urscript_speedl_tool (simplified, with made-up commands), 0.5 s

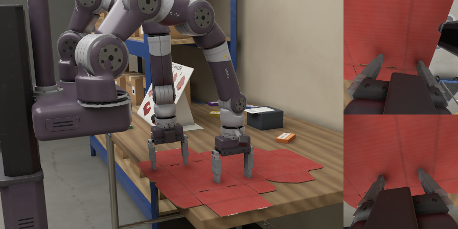R 167 479 1238, 0 100 0, 93 0 36, 94. L -22 469 1342, 5 100 0, -97 5 -24, 94. Base. Camera 494, -1 23 97, 100 3 0

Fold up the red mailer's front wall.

right: speedl(in_tool([0.026, 0.031, 0.000, 0.00, 0.00, 0.00]), a=5)
right: rq_move(0)
left: speedl(in_tool([0.000, 0.000, 0.000, 0.00, 0.00, 0.00]), a=5)
left: rq_move(0)
set_base([0.000, 0.000, 0.000])
